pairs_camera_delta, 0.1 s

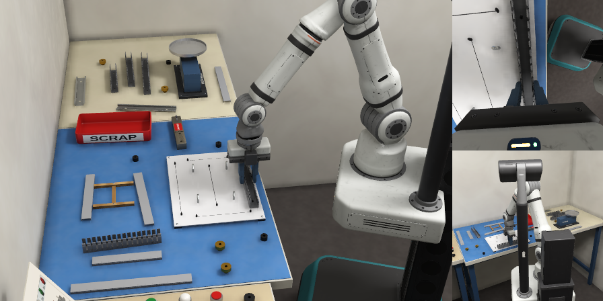R 61 77 1775, 0 82 58, 99 -8 12, 24. Base. Camera 1959, 0 -82 -57

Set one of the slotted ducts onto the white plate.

position x=+0 y=+13 z=+9 grip=-23
